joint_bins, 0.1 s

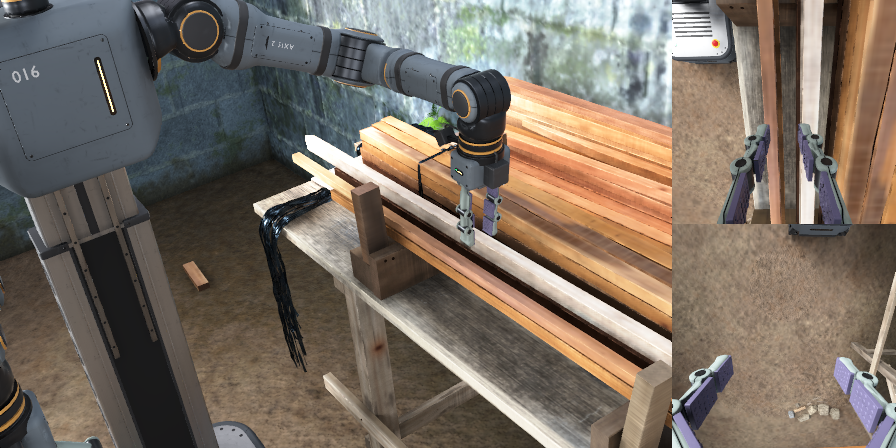R joints 55 0 59 0 -115 0, 640 -216 265, 0 0 -100, 0 100 0, 106. L joints 2 65 94 66 -100 3, 408 497 191, -10 0 -99, 0 100 0, 32. Torso joints 760. Camera 1232 -156 836, -78 38 -50, 51 85 -14

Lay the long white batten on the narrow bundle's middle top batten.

128 128 128 128 128 128 255 133 127 122 126 131 123 78 128
